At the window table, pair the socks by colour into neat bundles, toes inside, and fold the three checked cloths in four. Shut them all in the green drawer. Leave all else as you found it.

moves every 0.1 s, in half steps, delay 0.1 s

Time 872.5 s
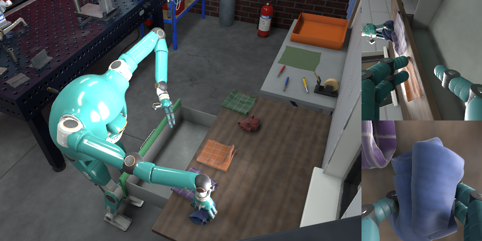C544 R513820426503600498584496446026t500479643i512522645m488522645e441755451 L475806557523547415487589545035t500526645i512474647m488474647e458728661

Rt500488502i500510502m500510502
Rt500489501i500509501m500509501
Rt500494501i500504500m500504500
Rt500498500
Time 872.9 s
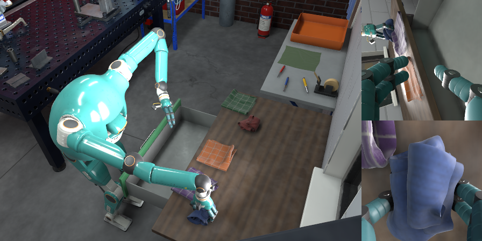C544 R513820426503600498584496446050t500466645i512533646m488532647e441755451 L475806557523547415487588545035t500526645i512474647m488474647e458728661

Rt500501500
Rt500501500
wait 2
Rt500502500i500498500m500498500
Rt500508499i500494500m500494500
Rt500513497i500490498m500490498
Rt500512497i500491498m500491498
Rt500509499i500492499m500492499
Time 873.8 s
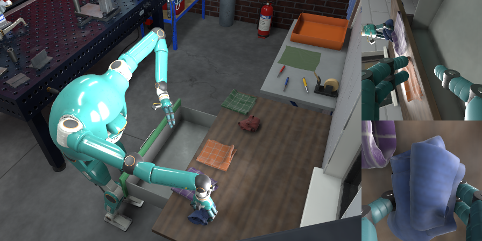C544 R513820426503600498584496446036t500474644i512527645m488527645e441755451 L475806557523547415487589545035t500526645i512474647m488474647e458728661

Rt500503500i500496500m500496500
R499498498t500501501
R499496498t500497501i500501501m500501501
R497494499499500498500t500495501i500504501m500504501
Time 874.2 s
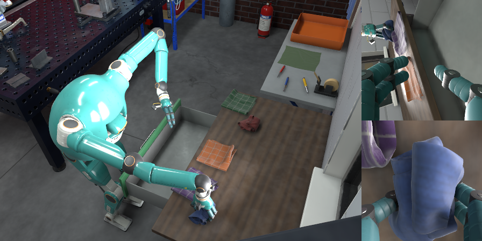C544 R513820425503600498584496446029t500477644i512523645m488523645e441755450 L475806557523547415487589545035t500526645i512474647m488474647e458728661

R497490499t500495501i500504501m500504501
R496486495499500498500t500496501m500504501
R498482496498500496500t500497501m500502500
R496484497t500499501
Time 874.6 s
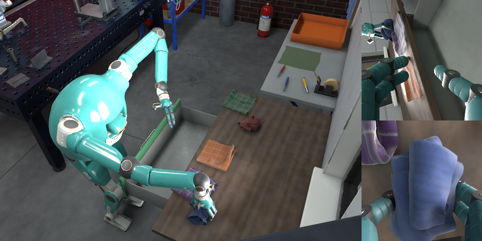C544 R513817425504600497584495446039t500472645i512527646m488527647e438756446 L475806557523547415487589545035t500526645i512474647m488474647e458728661

R497482499499500498500
R496478500498500496500t500501500
R494476501m500499500
R492474502498498496500
